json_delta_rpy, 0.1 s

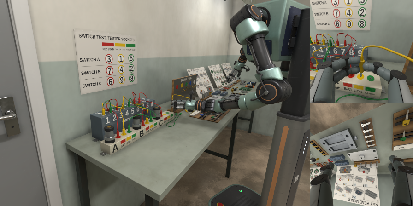R 428 -294 223, 42 -15 -89, -6 98 -19, 126, tips 0 -75 146, 12 74 147, -12 74 147. L 396 361 130, 86 51 -1, 50 -86 -3, 4, tips 0 12 129, 12 -10 130, -12 -10 130. Base. Camera -403 1021 420, 80 -54 -28, -56 -83 1

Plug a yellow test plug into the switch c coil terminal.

{"left": {"position": {"x": 10.1, "y": 6.3, "z": -10.0}, "rotation": {"roll": -0.3, "pitch": 0.0, "yaw": 0.2}, "grip": 0.00}}
